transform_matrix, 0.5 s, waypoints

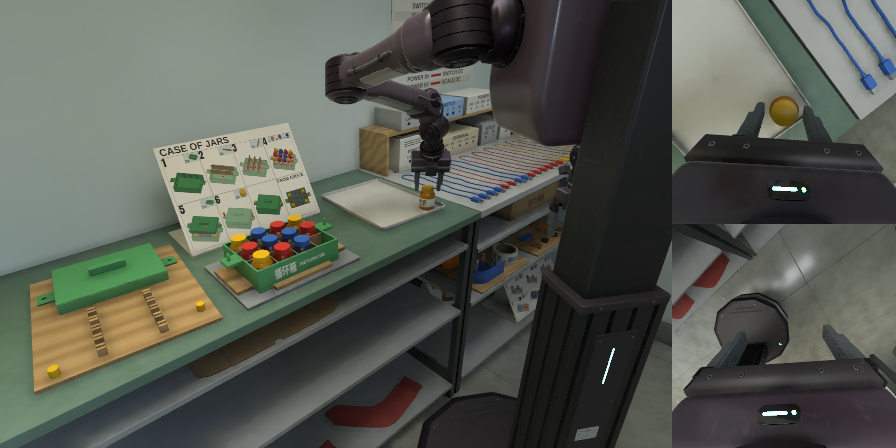R 286 -245 804, 0 0 -100, 0 -100 0, 110. L 517 93 878, 34 -9 -94, -25 -97 0, 55. Base. Camera -658 542 1349, 89 -12 -43, -15 -99 -4
right matrix: 1.000 0.000 -0.002 0.286 0.000 -1.000 -0.001 -0.245 -0.002 0.001 -1.000 0.804; gripper: 0.110
left matrix: 0.907 -0.251 0.338 0.517 -0.235 -0.968 -0.088 0.093 0.349 0.000 -0.937 0.878; gripper: 0.055
base: 0.000 0.000 0.000

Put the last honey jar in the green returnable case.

right matrix: 1.000 0.000 -0.002 0.285 0.000 -1.000 -0.002 -0.245 -0.002 0.002 -1.000 0.804
left matrix: 0.908 -0.251 0.335 0.517 -0.235 -0.968 -0.086 0.093 0.346 0.000 -0.938 0.876; gripper: 0.001
